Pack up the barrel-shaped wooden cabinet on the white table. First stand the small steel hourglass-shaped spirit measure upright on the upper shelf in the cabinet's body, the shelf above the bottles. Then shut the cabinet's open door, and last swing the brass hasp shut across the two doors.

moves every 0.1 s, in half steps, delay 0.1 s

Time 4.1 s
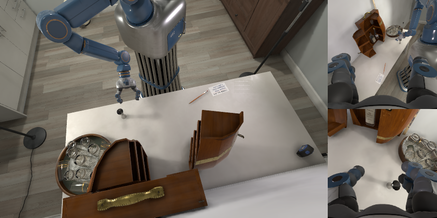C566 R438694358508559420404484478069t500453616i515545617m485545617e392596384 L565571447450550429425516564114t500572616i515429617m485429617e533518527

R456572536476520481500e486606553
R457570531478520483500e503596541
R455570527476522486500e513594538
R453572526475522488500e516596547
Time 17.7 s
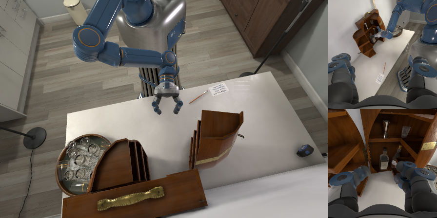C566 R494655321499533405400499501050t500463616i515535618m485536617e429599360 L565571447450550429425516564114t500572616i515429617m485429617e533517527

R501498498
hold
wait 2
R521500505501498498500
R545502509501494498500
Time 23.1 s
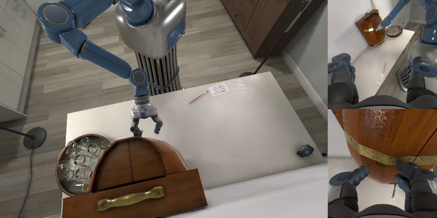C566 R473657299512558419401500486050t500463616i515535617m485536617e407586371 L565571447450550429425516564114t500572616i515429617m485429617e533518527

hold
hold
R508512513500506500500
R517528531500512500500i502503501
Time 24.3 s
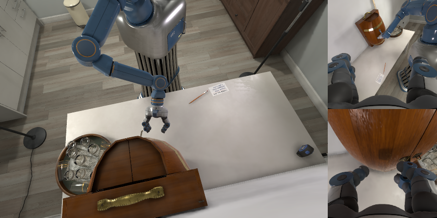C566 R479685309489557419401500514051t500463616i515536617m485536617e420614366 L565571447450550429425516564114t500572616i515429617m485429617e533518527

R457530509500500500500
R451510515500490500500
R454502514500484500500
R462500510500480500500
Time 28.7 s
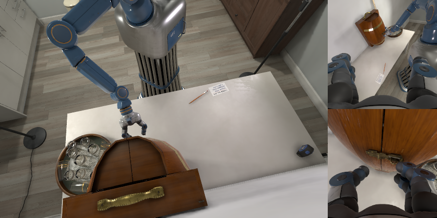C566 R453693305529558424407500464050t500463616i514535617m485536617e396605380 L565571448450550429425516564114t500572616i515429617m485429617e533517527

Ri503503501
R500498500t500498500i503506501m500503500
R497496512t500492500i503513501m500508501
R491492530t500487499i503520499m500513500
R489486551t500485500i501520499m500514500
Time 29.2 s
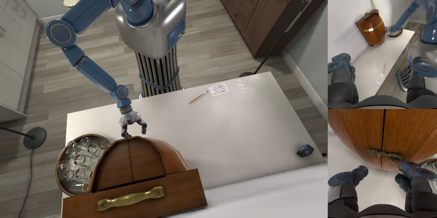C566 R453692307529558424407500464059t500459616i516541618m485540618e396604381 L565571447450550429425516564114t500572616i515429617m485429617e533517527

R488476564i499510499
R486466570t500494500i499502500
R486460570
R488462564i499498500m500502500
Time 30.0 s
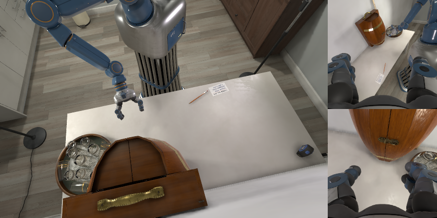C566 R448680332529558424407500464083t500446616i515553617m485552618e385591394 L565571448450550429425516564114t500572616i515429617m485429617e533517527

R499498504e500494500
Re500500500
hold
hold
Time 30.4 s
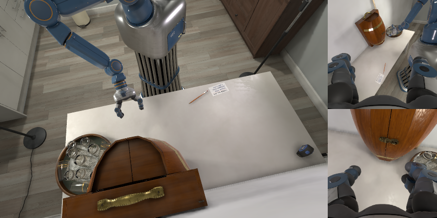C566 R447679333529558424407500464083t500446616i515552617m485552618e384590394 L565571447450550429425516564114t500572616i515429617m485429617e533518527

hold
hold
hold
hold
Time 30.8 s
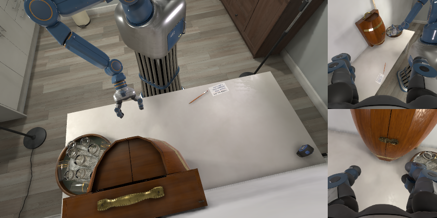C566 R447679333529558424407500464083t500446616i515552617m485552618e384590395 L565571447450550429425516564114t500572616i515429617m485429617e533518527

hold
hold
hold
hold
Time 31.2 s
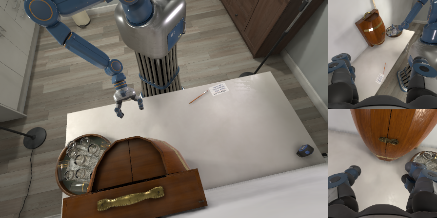C566 R447679333529558424407500464083t500446616i515552617m485552618e384590394 L565571447450550429425516564114t500572616i515429617m485429617e533518527

done
